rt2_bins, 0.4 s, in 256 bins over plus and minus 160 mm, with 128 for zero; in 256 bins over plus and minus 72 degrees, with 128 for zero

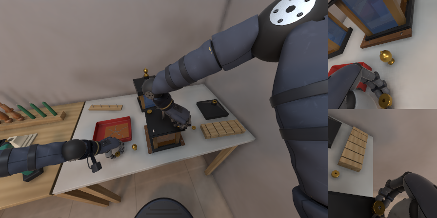R 441 -67 179, 0 0 -100, -18 -98 0, 19, tips 16 30 124, 24 65 125, 6 62 125, -10 43 56, -22 42 51. L 378 244 15, 0 1 -100, -78 63 1, 20, tips 15 -28 124, 24 -62 125, 6 -63 125, -10 -41 62, -21 -40 56. Base. Head 0 45. Camera 130 3 591, 71 0 -70, 0 -100 0

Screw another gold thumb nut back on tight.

0 128 128 128 128 128 128 182 127 123 129 128 132 128 128 132 129 128 128 128 128 128 128 128 128 128 128 128 128 244 128 128 128 128 128 128 128 128 128 127 127 126 128 127 126 128 128 128 128 128
